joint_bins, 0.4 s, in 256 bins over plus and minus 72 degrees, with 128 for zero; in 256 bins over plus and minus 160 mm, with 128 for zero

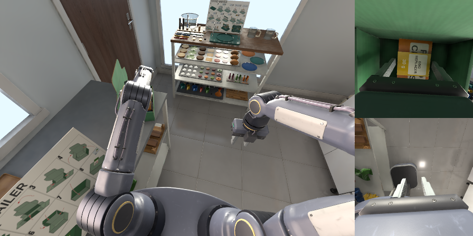R joints -5 10 5 117 -24 59 25, 365 -201 182, 0 0 -100, -1 -100 0, 40. L joints -8 71 -42 43 2 71 98, 646 335 46, -8 30 -95, 96 27 0, 98. Torso joints 578. Base. Head 8 52. Camera 48 10 705, 61 9 -79, 14 -99 0

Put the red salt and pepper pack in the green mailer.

128 128 128 128 128 128 128 93 121 116 126 133 126 136 127 228 128 128 128 128 128 128
